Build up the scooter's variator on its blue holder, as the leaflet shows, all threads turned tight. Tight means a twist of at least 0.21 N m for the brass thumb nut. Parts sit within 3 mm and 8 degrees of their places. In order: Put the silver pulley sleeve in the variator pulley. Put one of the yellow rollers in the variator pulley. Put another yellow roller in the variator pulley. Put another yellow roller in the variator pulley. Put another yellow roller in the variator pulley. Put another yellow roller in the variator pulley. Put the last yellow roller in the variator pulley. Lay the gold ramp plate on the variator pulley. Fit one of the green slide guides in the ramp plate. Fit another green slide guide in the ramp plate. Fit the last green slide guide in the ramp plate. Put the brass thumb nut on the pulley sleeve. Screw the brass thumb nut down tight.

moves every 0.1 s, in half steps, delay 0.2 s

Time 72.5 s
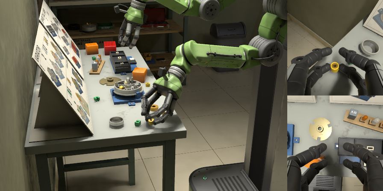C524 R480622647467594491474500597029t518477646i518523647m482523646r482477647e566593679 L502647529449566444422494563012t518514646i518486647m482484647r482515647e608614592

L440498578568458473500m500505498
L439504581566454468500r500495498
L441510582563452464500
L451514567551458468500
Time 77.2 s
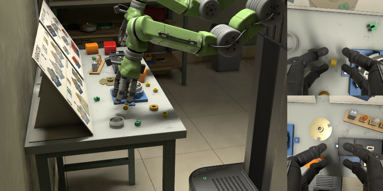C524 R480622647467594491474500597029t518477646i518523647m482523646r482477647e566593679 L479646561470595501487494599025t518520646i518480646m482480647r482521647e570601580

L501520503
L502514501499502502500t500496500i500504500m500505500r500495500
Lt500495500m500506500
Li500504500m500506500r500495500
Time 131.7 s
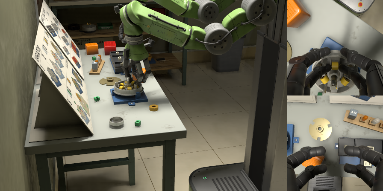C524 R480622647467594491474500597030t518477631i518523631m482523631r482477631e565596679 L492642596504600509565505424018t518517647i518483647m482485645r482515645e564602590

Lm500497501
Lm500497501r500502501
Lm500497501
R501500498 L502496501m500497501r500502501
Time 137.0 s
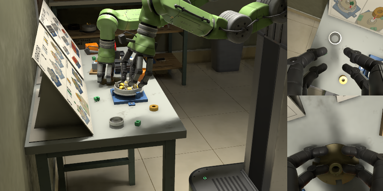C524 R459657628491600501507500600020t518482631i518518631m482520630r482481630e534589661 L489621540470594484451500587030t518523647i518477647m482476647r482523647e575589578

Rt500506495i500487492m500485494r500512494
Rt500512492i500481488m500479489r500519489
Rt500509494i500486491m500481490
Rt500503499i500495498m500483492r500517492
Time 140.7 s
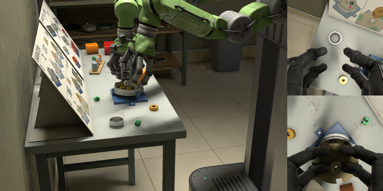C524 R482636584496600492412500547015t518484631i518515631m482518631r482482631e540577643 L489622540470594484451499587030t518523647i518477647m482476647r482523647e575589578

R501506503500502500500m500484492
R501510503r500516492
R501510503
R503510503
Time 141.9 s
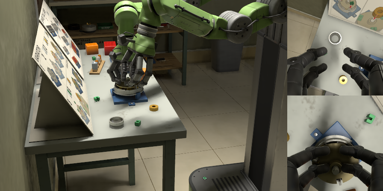C524 R481643585496600493414500550015t518484631i518515631m482518631r482482631e540579642 L489622540470594484451500587030t518523647i518477647m482476647r482523647e575589578

Rm500481490r500519490
Rm500481489
Rt500498500i500503500m500483490r500517490
Rt500492500i500508500m500489491r500511491
Rt500489501i500511500m500493492r500507492
Rm500495492r500505492
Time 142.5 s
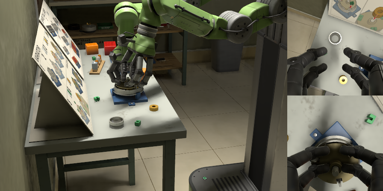C524 R481643585496600493414500550017t518483631i518517631m482518631r482482631e540579642 L489622540470594484451500587030t518523647i518477647m482476647r482523647e575589578

Rt500496500m500496494r500504494
Rm500497496r500503496
Rm500498498r500501498
Rm500500499r500500499
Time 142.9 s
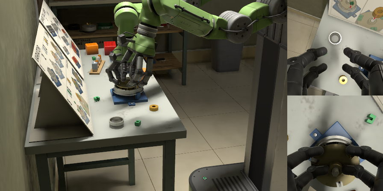C524 R481643585496600493414500550037t518474631i518526631m482519626r482481626e540579642 L489622540470594484451500587030t518523647i518477647m482476647r482523647e575589578

Rm500501501r500499501
Rm500502502r500498502
Rm500506504r500494504
Rm500506504r500494504
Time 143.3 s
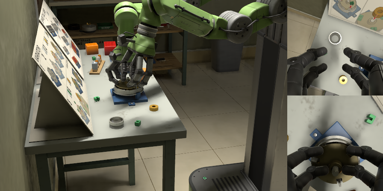C524 R481643585496600493414500550037t518473631i518527631m482519626r482481626e540579642 L489622540470594484451500587030t518523647i518477647m482476647r482523647e575589578

Rm500505503r500495503
hold
hold
Rm500501500
hold
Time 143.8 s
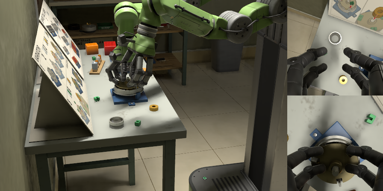C524 R481643585496600493414500550037t518473631i518527631m482526631r482474631e540579642 L489622540470594484451500587030t518523647i518477647m482476647r482523647e575589578

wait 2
R503490503
R500480504500502500500
R497468514500506500500
R489464530502514501500t500503500i500497500m500497500r500503500
R474474561504530501500t500506500i500495500m500495500r500505500
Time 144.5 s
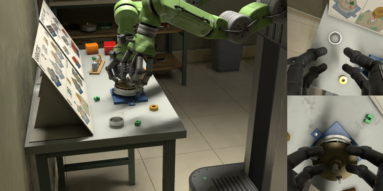C524 R481641585496600493414500551037t518473631i518527631m482526631r482474631e540578643 L489622540470594484451499587030t518523647i518477647m482476647r482523647e575589578

R461486590506546500500t500505500i500495500m500495500r500505500
R453498612508558501500t500503500i500495500m500495500r500505500
R450500620507562503500t500502500i500496500m500496500r500504500
R451504623507562505500t500502500
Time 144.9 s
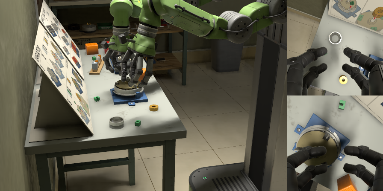C524 R475636599495600497429498570027t518478631i518522631m482522631r482478631e539579648 L489622540470594484451499587030t518523647i518477647m482476647r482523647e575589578

R452504619506562507500t500498500
R453506621508562507500t500502498i500494497m500494497r500506497
R453506623508562507500t500501500i500499500m500499500r500500499
R454508626507564509500t500503499i500497499m500497499r500503499
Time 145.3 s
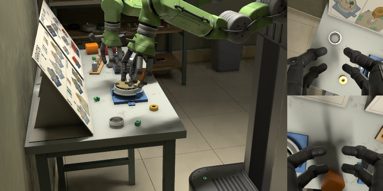C524 R465637623491600504466493594024t518479631i518519631m482519631r482482631e537583658 L489622540470594484451499587030t518523647i518477647m482476647r482523647e575589578

R454506626506564511500t500501501i500502502m500503502r500497502
R458506621506560513500i500502501m500502501
R459506617505558515500r500498501
R459506617505560515500
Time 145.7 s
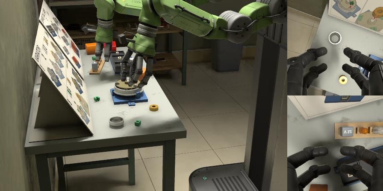C524 R455639649489599513511488599019t518482630i518517630m482517630r482483630e534585667 L489622540470594484451499587030t518523647i518477647m482476647r482523647e575589578

R460506622504562517500
R459508624504562519500
R462510622501560520500
R464510615501558520500
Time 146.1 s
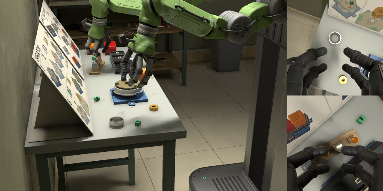C524 R446641674486597521553489584021t518482631i518518631m482518631r482482631e531587675 L489622540470594484451499587030t518523647i518477647m482476647r482523647e575589578

R470510600502552518500
R477508577503538514500
R484506552502526511500
R493502525502514507500
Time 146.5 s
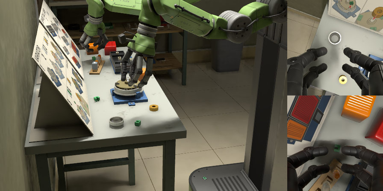C524 R439643697484595527582497557021t518482631i518518631m482518631r482482631e527587683 L489621541470594484451500587030t518523647i518477647m482476647r482523647e575589578

hold
R503498499
hold
hold
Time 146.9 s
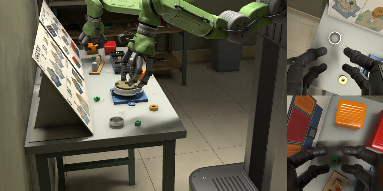C524 R437644702483594530587500549021t518482631i518518631m482518631r482482631e525586685 L489621540470594484451500587030t518523647i518477647m482476647r482523647e576589578

hold
hold
R503498497
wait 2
R504498501
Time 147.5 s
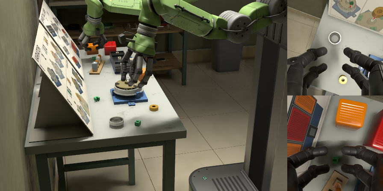C524 R437644701483594530587500549021t518482631i518518631m482518631r482482631e525587685 L489621541470594484451500587030t518523647i518477647m482476647r482523647e575589578

hold
R503502503500502500500
R501508503500506500500
R500520504500508500500
R500530504500510500500
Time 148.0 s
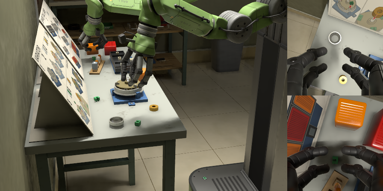C524 R437644701483594530587500549021t518482631i518518631m482518631r482482631e526587685 L489621540470594484451500587030t518523647i518477647m482476647r482523647e575589578

R502536505500510500500
R503536503
R502530501
R503522499499500502500
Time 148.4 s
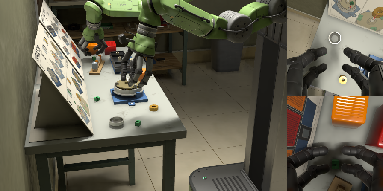C524 R437651702486594531591499542021t518482631i518518631m482518631r482482631e524586685 L489622540470594484451500587030t518523647i518477647m482476647r482523647e575589578

R503510499
hold
hold
Rt500504500i500497500m500497500r500503500
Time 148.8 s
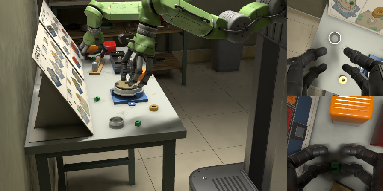C524 R437655702486594531591500542021t518482631i518518631m482518631r482482631e523587685 L489621540470594484451500587030t518523647i518477647m482476647r482523647e576589578

Rt500506500i500495500m500495500r500505500
Ri500495500m500495500r500505500
Rt500501499i500497499m500497499r500503499
Rt500505497i500491495m500491495r500509495
Rt500509494i500486491m500485491r500515491
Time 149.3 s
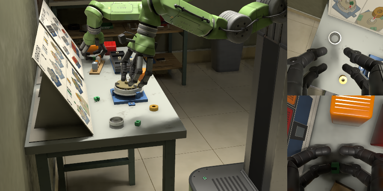C524 R437655702485594531591500542012t518487631i518514631m482514631r482486631e523587685 L489622540470594484451500587030t518523647i518477647m482476647r482523647e575589578

Ri500487492m500485491r500515491
Rt500496503i500506504m500500501r500500501
hold
Ri500507505m500500502
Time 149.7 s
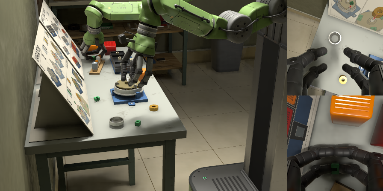C524 R437655702485594531591500542000t518493627i518505625m482513629r482487629e523587685 L489621540470594484451500587030t518523647i518477647m482476647r482523647e575589578

R502496501
R502490501
R504482501m500498499r500502500
hold
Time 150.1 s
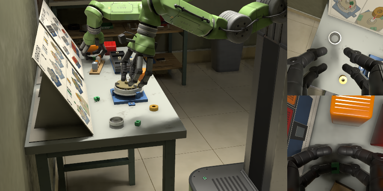C524 R437655702485594531591500542008t518488630i518512630m482514632r482486631e523587685 L489621540470594484451500587030t518523647i518477647m482476647r482523647e575589578

hold
R502498501m500498499
Rm500497498
R503496499r500503499
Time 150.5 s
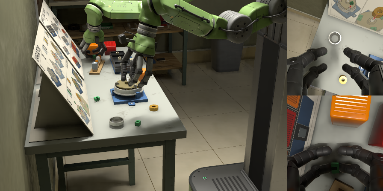C524 R437653702485594531591500542009t518487631i518512631m482514632r482486631e524587685 L489621540470594484451500587030t518523647i518477647m482476647r482523647e575589578

R504482495500498500500
R508464486500496500500
R517444466500494500500r500503498
R525430445500490500500
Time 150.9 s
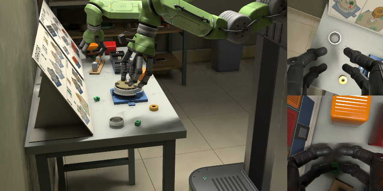C524 R437652702485594531590500543009t518487631i518512631m482513631r482487632e524587685 L489622541470594484451500587030t518523647i518477647m482476647r482523647e575589578

R533436425500488500500m500497499
R539454410501488498500r500503498
R542476396499488497500
R545492389499488497500m500496498
